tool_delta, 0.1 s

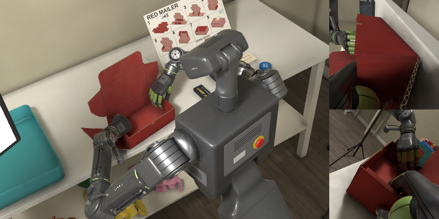R -125 1350 1423, -11 98 -14, -65 -18 -74, 5, tips 16 39 121, 21 59 124, 4 59 123, -12 61 122, -28 63 109. L -314 1358 1303, -38 65 66, -82 9 -56, 0, tips 17 -42 123, 22 -55 126, 8 -52 126, -13 -48 123, -28 -50 110. Base. Camera 1391, -6 69 72, 100 9 0

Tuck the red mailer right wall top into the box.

R499501499492499500495t501516494i499489496m500496499r500497500l500498500 L501497499501499500500t505461476i497525487m496512493r502508496l501502499 B500500500
